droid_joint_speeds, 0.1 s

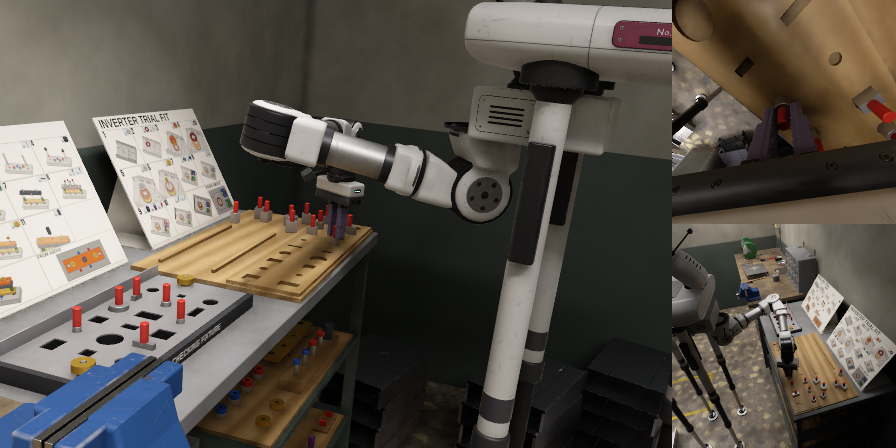R joints -34 101 90 124 81 84 20, 588 -194 909, 0 -1 -100, 94 -35 0, 16. Torso joints 616. Camera -30 1107 1294, 42 -87 -25, -89 -45 9

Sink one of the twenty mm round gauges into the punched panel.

[0.00, 0.00, 0.00, 0.00, 0.00, 0.00, 0.00, 1.00, 0.000]
